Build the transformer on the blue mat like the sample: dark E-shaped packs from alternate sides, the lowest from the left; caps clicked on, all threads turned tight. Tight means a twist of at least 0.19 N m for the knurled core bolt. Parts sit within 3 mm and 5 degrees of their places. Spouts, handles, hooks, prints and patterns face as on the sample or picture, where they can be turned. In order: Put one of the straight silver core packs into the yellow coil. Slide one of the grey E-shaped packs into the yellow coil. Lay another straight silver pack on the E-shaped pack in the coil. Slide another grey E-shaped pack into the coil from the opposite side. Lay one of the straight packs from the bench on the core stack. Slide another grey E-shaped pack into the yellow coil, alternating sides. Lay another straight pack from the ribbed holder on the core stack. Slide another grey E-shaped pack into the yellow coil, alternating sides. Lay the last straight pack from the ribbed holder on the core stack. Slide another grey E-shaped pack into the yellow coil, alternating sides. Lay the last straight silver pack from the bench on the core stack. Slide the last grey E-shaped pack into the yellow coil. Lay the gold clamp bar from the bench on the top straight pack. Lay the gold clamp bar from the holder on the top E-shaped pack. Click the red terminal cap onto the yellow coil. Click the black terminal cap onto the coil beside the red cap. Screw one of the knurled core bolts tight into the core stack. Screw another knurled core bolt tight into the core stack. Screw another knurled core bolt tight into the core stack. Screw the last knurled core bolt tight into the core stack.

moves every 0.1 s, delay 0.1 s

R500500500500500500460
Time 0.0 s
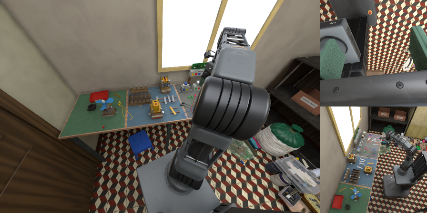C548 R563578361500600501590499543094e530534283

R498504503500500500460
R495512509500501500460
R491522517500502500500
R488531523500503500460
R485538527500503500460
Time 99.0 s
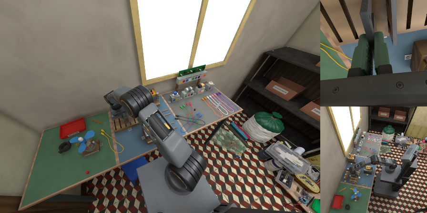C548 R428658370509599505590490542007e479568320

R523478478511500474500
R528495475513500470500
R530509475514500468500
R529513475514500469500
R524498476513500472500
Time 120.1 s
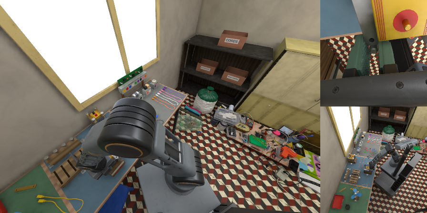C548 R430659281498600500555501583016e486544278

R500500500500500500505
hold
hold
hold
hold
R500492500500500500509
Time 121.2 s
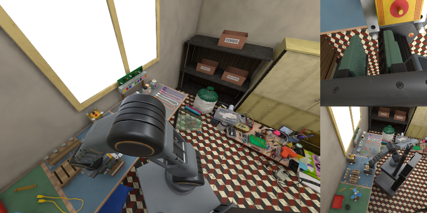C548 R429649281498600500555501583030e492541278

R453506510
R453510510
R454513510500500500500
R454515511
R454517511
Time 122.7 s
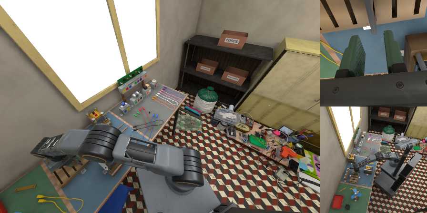C548 R378661291499600500556500583030e456578283

R489506507
R484511512
R482513514
R484515512500501500500
R489515508500501500494
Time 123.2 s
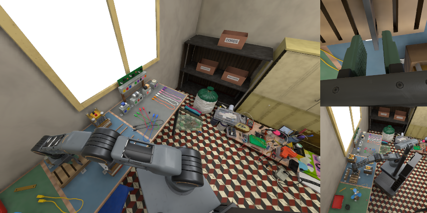C548 R371666296499600500556500583024e451592286

R495514504
R498511501
R499506500
hold
hold
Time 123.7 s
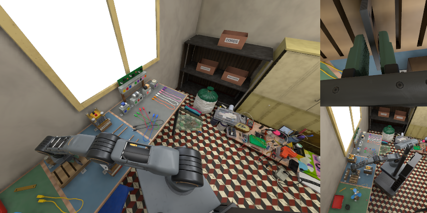C548 R369671298499600500556500583018e450598287

hold
R501500500500500500494
hold
R500500500
hold
hold
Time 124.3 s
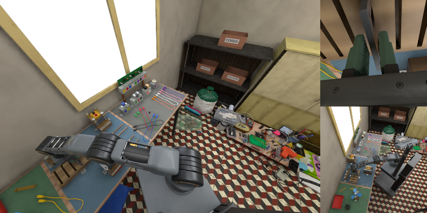C548 R369672298499600500556500583015e450598286

R500500500500500500496
hold
R500500500500500500497
hold
hold
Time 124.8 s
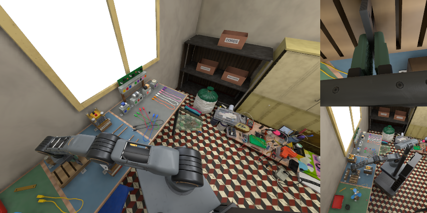C548 R369672298499600500556500583007e450598286

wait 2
R500491500
R501480500499500501500
R503467497495500503500
R508459495491500506500
R517457500486500510500
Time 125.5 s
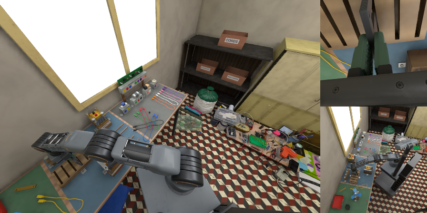C548 R370662297497600495556506583007e452591287

R527461509483500512500
R534468519482500512500
R537474524482500512500
R539478527482500513500
R540480528482500513500
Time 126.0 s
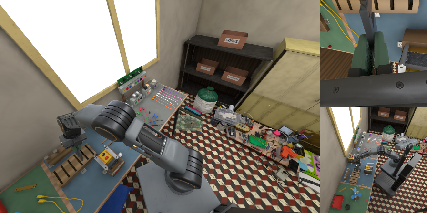C548 R386645304476591465551542575007e467564295

R540486528481500513500
R541493529481500513500
R541501529481500513500
R541507528481500513500
R540512528482500512500
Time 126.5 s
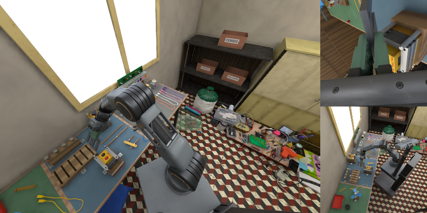C548 R407641320457566438537575554007e481557308

R538514526483500512500
R530515517486499510500
R522514505488499508500
R524506489486500510500
R531500478481500513500
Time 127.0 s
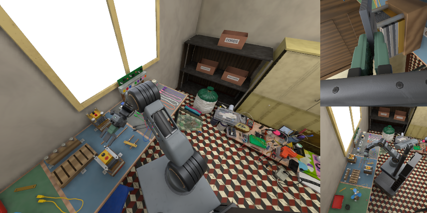C548 R425649327447533422519594528007e486566325

R533507476480500513500
R529519479482500512500
R521522485487500509500
R513516491492500505500
R506508496497499502500
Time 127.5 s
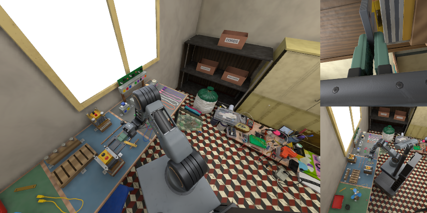C548 R438656318443502418501600502007e486576332

R502503498
R500500500
hold
R499500499
R498501496499500501500
R496502493
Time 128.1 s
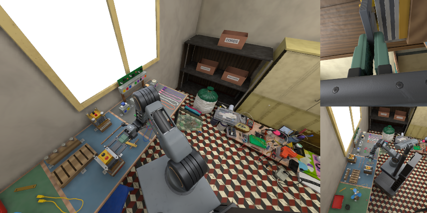C548 R438657317444501417500600501007e485578333

R494502492
R494501491499500500500
R494499491
R493499490
R492499489
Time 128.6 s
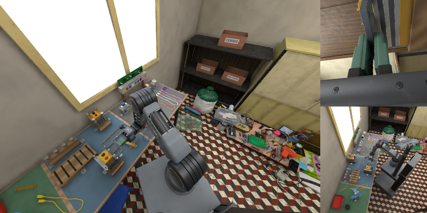C548 R435658313444499417500600499007e482579332

R491500488
R491500487
R491500488
R493500491
R496500494
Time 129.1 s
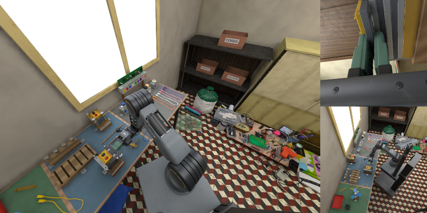C548 R431658306444499417500600499007e478579328

hold
hold
R500500500
hold
R500500500500500500506
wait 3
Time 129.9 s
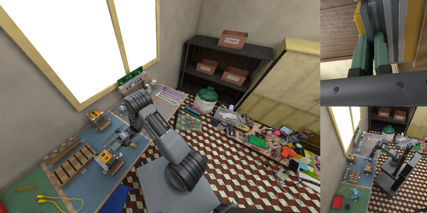C548 R430658305444499417499600500009e477578327

hold
hold
R504500506
R508499511
R507495510
R502491504
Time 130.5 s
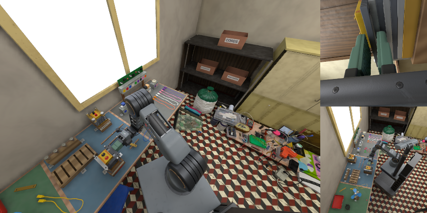C548 R432658308444499417499600499013e479578329

R498492497
R495495493
R495498492
R495500493
R497500495
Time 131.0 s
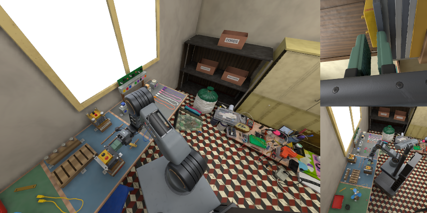C548 R431655306444499417499600500013e479576327

R498500497
hold
hold
hold
R504496505
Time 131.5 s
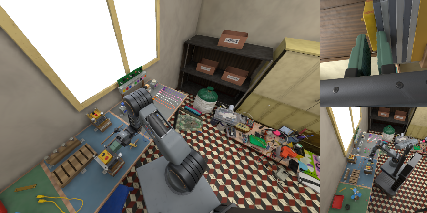C548 R430655305444499417499600499013e478576326

R507489510
R506475509
R503462504
R501455501
R500457501
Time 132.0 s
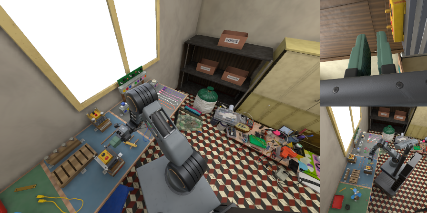C548 R432643308444499417499600500013e483568324

R500467500
R500478500
R500488500
hold
hold
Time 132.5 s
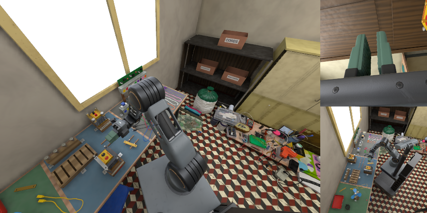C548 R432630308444499417500600500013e489557318

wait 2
B500500499
B495500495
B485500486
B474501475
R501499499 B464501464
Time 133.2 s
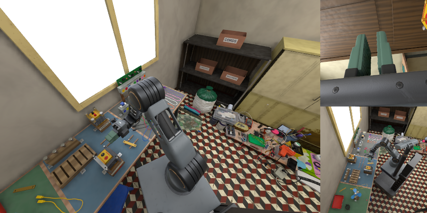C548 R432630308444499417499600499013e489557317

B455502456
R501500500 B447502450
B440503444
B436504440
B433504436
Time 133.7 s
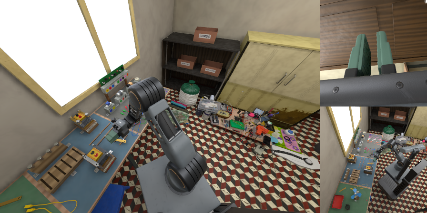C548 R432630308444499417499600499013e489557318

B432504437
B432504437
B434504438
B438504442
B444503448
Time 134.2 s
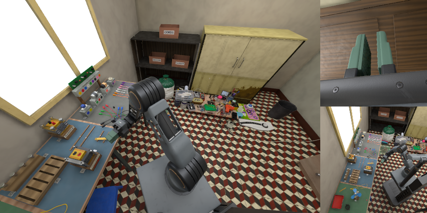C548 R432630308444499417499600499013e489557318

B451502456
B460502464
R499500500 B470501471
B480501481
B490501493
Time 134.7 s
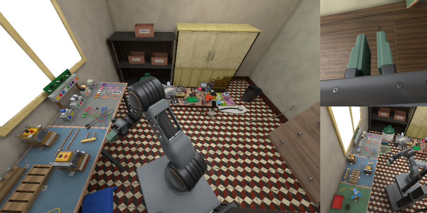C548 R432630309444499417499600500013e489557318

R499500500 B497501502
B497501512
B494501523
R500500498 B490500535
B487500547
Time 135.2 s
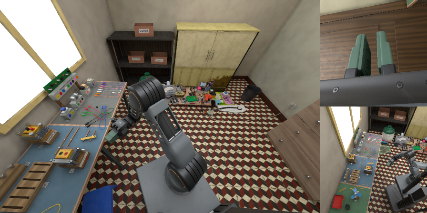C548 R432630308444499417499600499013e489557318

R500500499 B484500556
B482500564
B480499572
B478499578
R500500499 B477499583
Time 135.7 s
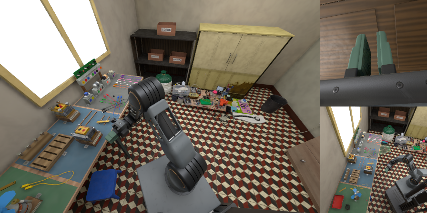C548 R432630308444499417499600499013e489557317

B476498585
B476498588
B476498586
B476498583
B477498579
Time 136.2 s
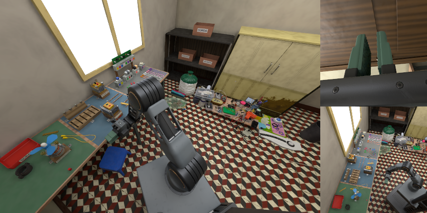C548 R432630308444499417499600499013e489557318

B479498574
B481498567
B483499558
B486499548
B489499538
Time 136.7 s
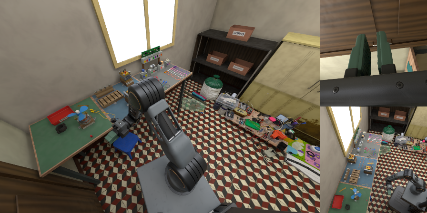C548 R432630308444499417499600499013e489557318

R500500502 B492499527
B495499515
R501500502
hold
hold
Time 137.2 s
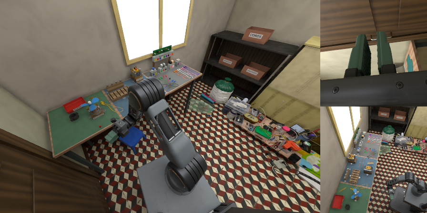C548 R432630308444499417499600499013e489557318

hold
hold
B500500500
B503500503
B511500509
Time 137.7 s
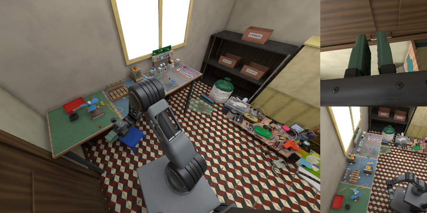C548 R432630308444499417499600499013e489557318

B522500517
B533501526
B542501533
B550502538
B557502542
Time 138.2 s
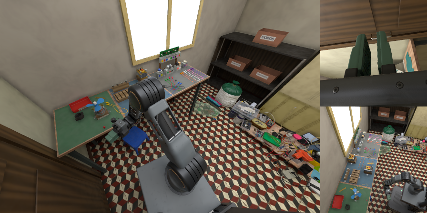C548 R432630308444499417499600500013e489557318

R499500500 B562503546
B566503548
B569503550
B569503550
B568503550
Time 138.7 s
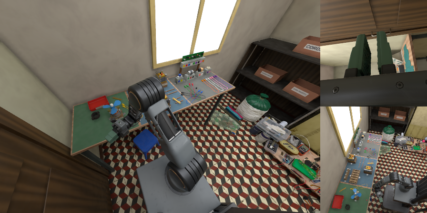C548 R432630308444499417499600499013e489557318

B565503547
B561503543
B555503539
B547502533
B538502526
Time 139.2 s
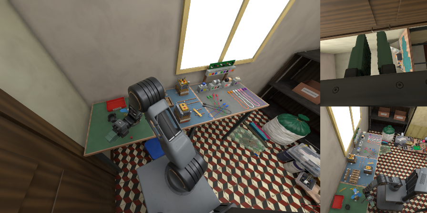C548 R432630308444499417499600499013e489557317

B529501519
R501500500 B519501512
hold
hold
hold
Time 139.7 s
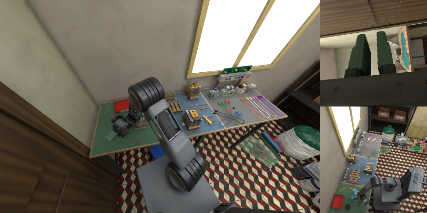C548 R432630308444499417499600499013e489557317

hold
hold
hold
R503500508503500498519 B500500500
R506501518506500496500
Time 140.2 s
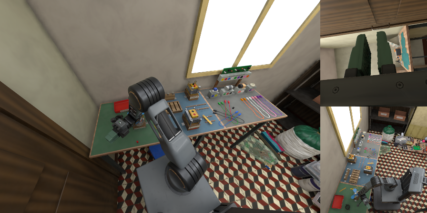C548 R432630308444499417499600499013e489557318

R510502530511500493500
R513503540514499490500
R515503547516499489500
R515504549517500489500
R516504550518500488500
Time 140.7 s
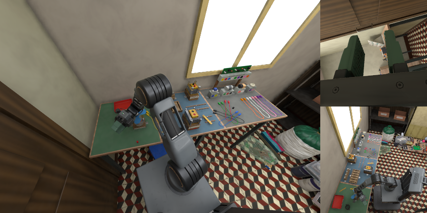C548 R437631325446524419513597520032e496555320

R516503551518499488500
R516503551518499488500
R516504551518499488500
R517504551518500488500
R517505552518500488500
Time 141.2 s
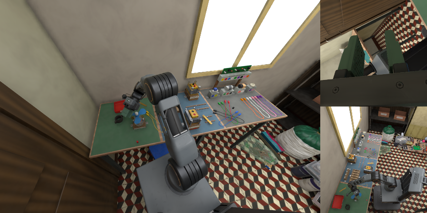C548 R445633353456559433531581550032e501556324

R517508551518499488500
R516512551518499488500
R516517550517500489500
R516522548517500489500
R515527546516499489500
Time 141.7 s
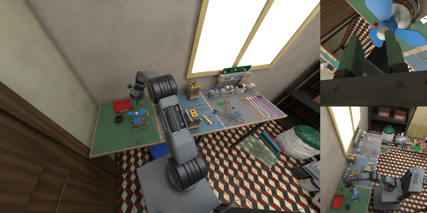C548 R454637380471585456545553572032e501562331

R514530544515499490500
R513535541514499491500
R512539537513500491500
R511542534512500492500
R510543532511499493500
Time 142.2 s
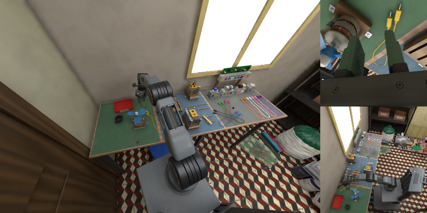C548 R461654403487597481551523583032e499576340

R510541529511499493500
R508538526510500494500
R506529520507500495500
R504520513505499497500
R502510506
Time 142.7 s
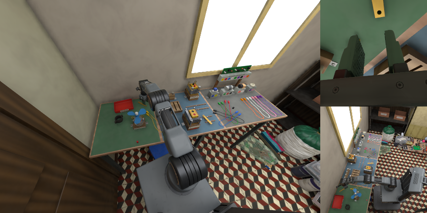C548 R466673418499600498552503585032e497593346

R500504502501500499500
hold
hold
R500507499500500501493
R500514500
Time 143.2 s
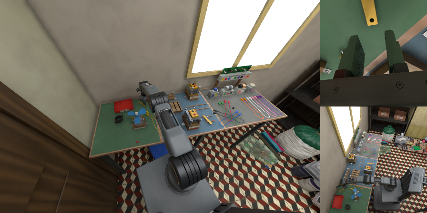C548 R467676420500600500552500585032e497596347

R500520500500500500500
R499521500
R499518500
R500514500
R500507500
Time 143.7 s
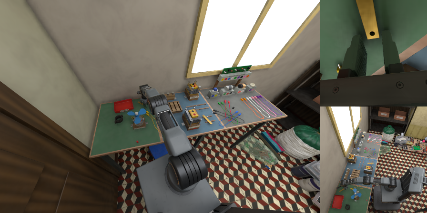C548 R466685420500600500552500586025e497603348

hold
hold
R500500500500500500494
hold
hold
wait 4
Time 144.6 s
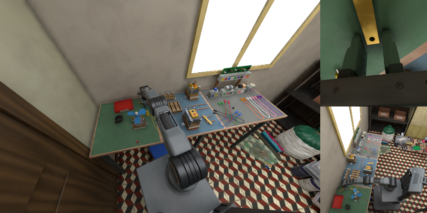C548 R466687420500600500552500586025e497604348

R500500500500500500494
hold
R500500500500500500494
hold
R500500500500500500494
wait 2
R500491500
R502481499
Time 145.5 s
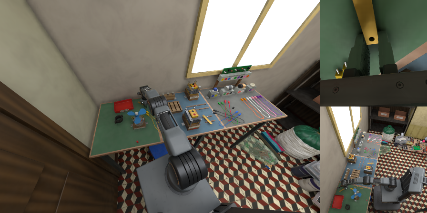C548 R466687420500600500552500586016e497604348

R509472494500502500500
R518470487500505500500
R530474479500508500500
R538482473500510500500
R542486471500511500500
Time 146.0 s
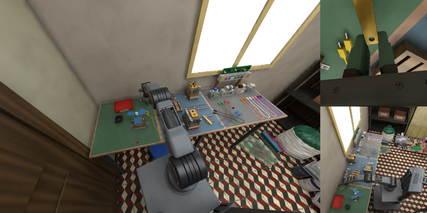C548 R474674415500600501557499582016e501585345

R542486470500511500500
R543485470499511500500
R543485470499511500500
R543486471500511500500
R543486470500511500500
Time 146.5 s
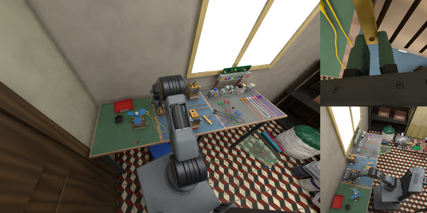C548 R499666398499600501574500567016e515560333

R543486470499511500500
R542486471499511499500
R542486471500511499500
R543486471500511500500
R543486471500511500500
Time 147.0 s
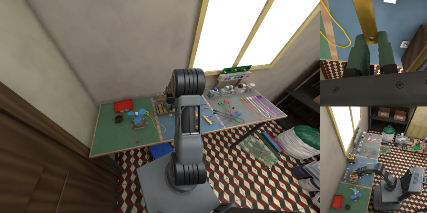C548 R519659384500600501585499552016e523550323

R543486471499511500500
R543486471499511500500
R543487471499511499500
R541489472500510499500
R538492474500509500500
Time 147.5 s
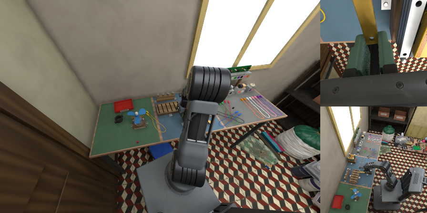C548 R542652369500600501594500534016e532542310

R530497480500508500500
R520501487499505499500
R510501495499502499500
hold
R501500500
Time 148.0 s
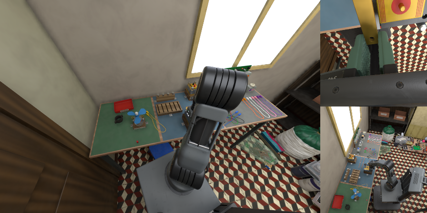C548 R556650360500600501597500523016e537539304

hold
hold
hold
R500505501
R500509501
R500511501501501500500
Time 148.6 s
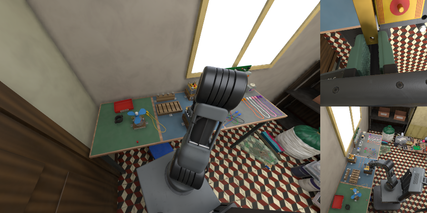C548 R556653360500600500597500523016e537540306

R500510500
R500509500
R501508500
R501505500
hold
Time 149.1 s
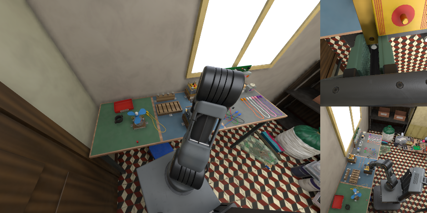C548 R557657360500600501598500522016e538542308

R500500500500500500500
hold
R500501500500500500510
R500501500500500500505
hold
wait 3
